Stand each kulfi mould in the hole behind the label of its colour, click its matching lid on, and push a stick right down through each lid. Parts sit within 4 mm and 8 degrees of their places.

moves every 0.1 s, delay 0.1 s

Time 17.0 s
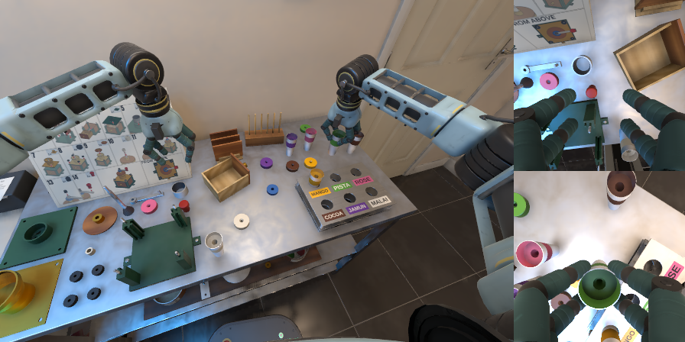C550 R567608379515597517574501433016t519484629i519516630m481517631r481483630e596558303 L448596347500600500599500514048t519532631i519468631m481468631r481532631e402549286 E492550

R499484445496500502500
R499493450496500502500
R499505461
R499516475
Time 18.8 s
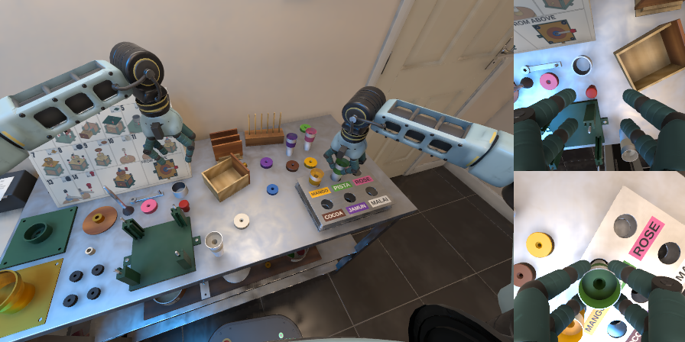C550 R566619357513598513574499433016t519484629i519516630m481517631r481483630e609560292 L448596347500600500599500514048t519532631i519468631m481468631r481532631e402549286 E492550

Rt500499500i500501500m500501500r500499500
R499502499t500497500i500503500m500503500r500497500
Rt500495500i500505500m500505500r500495500
Rt499488500i500512500m500512500r500488500
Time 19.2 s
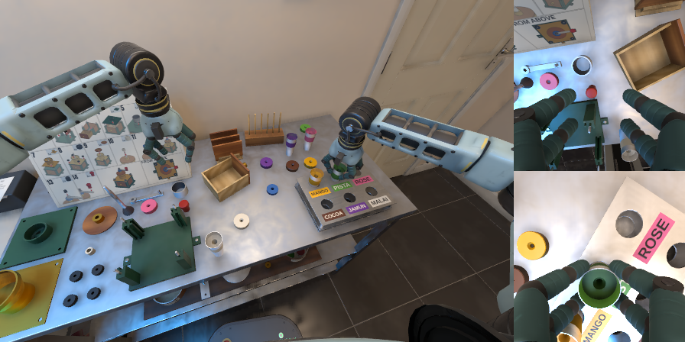C550 R566624357513598513574499433020t519482630i519518630m481519631r481481631e609562292 L448596347500600500599500514048t519532631i519468631m481468631r481532631e402549286 E492550

Rt499488501i500512501m500512500r500489500
Rt499492501i500508501m500508500r500492500
Rm500503500r500497500
R500491499
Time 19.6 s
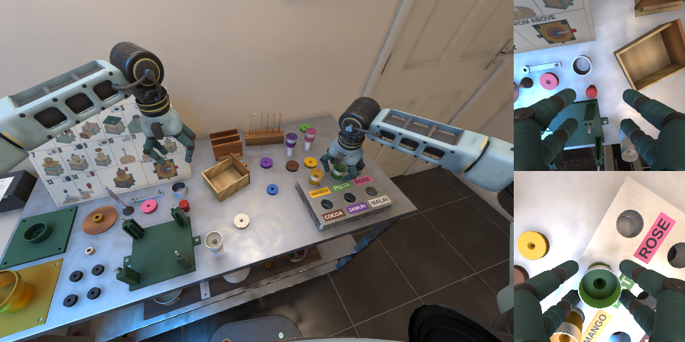C550 R566624357513598513574499433043t518470631i519529631m481530631r481471631e609562292 L448596347500600500599500514048t519532631i519468631m481468631r481532631e402549286 E492550

R500478499
R498468504501496499500
R495468514503488498500
R490475527505479496500t500499500i500502500m500502500r500498500
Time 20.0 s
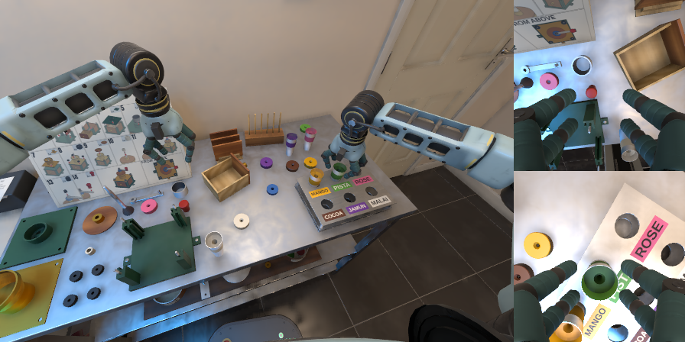C550 R566618358513598514575499434044t518470631i519530631m481530631r481470631e609560292 L448596347500600500599500514048t519532631i519468631m481468631r481532631e402549286 E492550

R486483541507471495500
R484489549509467496500e479495520
R483492553510465496500t500499500
R484493553511464498500
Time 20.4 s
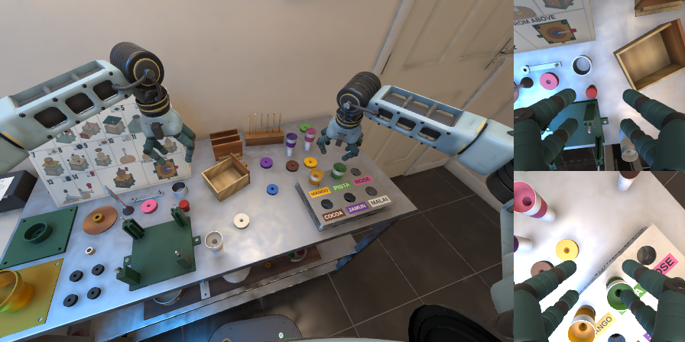C550 R562612370512596524591499458047t518469631i519532631m481532631r481469631e604559297 L448596347500600500599500514048t519532631i519468631m481468631r481532631e402549286 E492550

R484493553511464499500
R484494553512464500500
R484496553512465501500
R487502545510470501500
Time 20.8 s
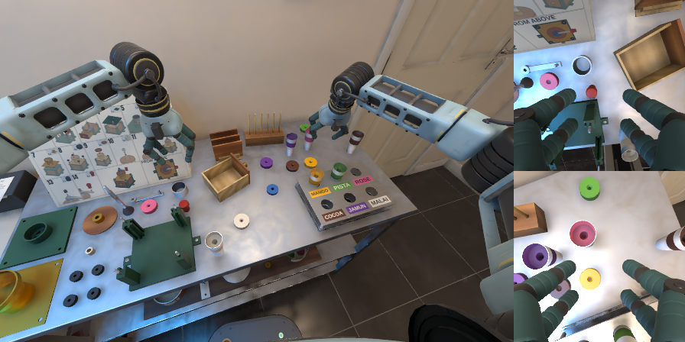C550 R556609389501593537600500499047t518468631i519532631m481532631r481468631e597558303 L448596347500600500599500514048t519532631i519468631m481468631r481532631e402549286 E492550

R491510533508477501500
R495513518506486501500
R498510508504493501500
hold
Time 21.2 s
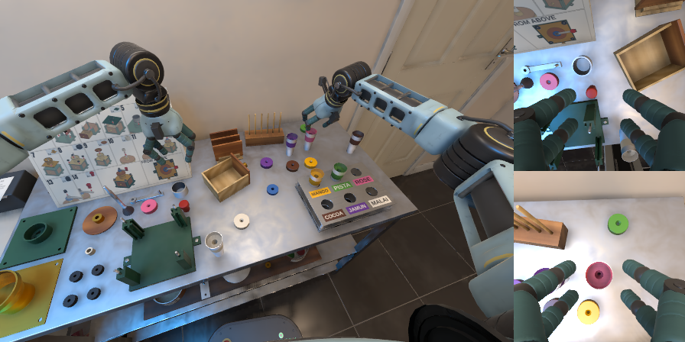C550 R553612402487589544596500529047t518468631i519532631m481532631r481468631e590560307 L449596347500600500599500514048t519532631i519468631m481468631r481532631e402549286 E492550

hold
hold
hold
R499512499
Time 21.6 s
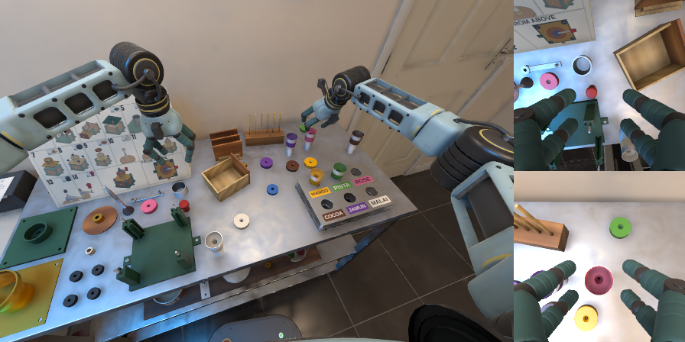C550 R552613403486588545595500531047t518468631i519532631m481532631r481468631e589561307 L448596347500600500599500514048t519532631i519468631m481468631r481532631e402549286 E492550

R499524499
R499534499500499500500
R499535499t500506500i500494500m500494500r500506500
R499526498t500512500i500488500m500488500r500512500
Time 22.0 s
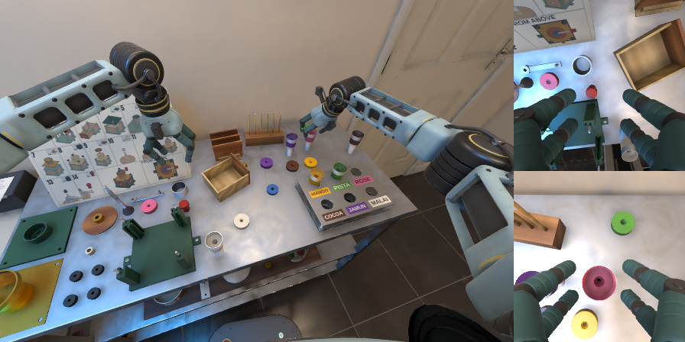C550 R552621403485588545595500531047t518468631i519532631m481532631r481468631e588564307 L448596347500600500599500514048t519532631i519468631m481468631r481532631e402549286 E492550

R499514498t500512500i500488500m500488500
R500505498t500512500i500487500m500488500r500512500
Rt500501500i500497500m500498500r500502500
Rt500504498i500494498m500494498r500506498
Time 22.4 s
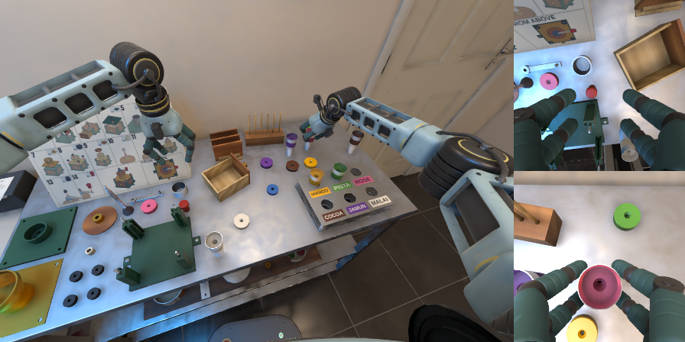C550 R552626403485588545595500531022t518481631i519520632m481521631r481480631e587567307 L448596347500600500599500514048t519532631i519468631m481468631r481532631e402549286 E492550

Rt500507497i500488495m500487495r500511496
Rt500510496i500485494m500484494r500515494
Ri500487495
Rt500503499i500495498m500488496r500513496
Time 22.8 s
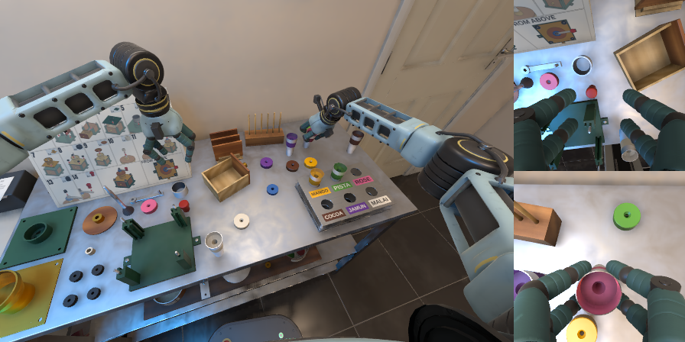C550 R552627403485588545595500531011t518486629i519513629m481519630r481481630e587567307 L448596347500600500599500514048t519532631i519468631m481468631r481532631e402549286 E492550

R499498498t500500501i500501500m500490496r500511496
R499497497
hold
Ri500499500m500490497
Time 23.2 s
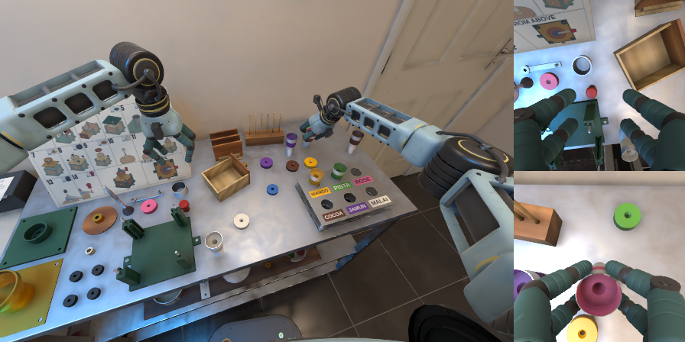C550 R552626403485588545595500532012t519485630i519514629m481519630r481481630e587567307 L448596347500600500599500514048t519532631i519468631m481468631r481532631e402549286 E492550

Rt500501499
hold
hold
R501484497499500499500
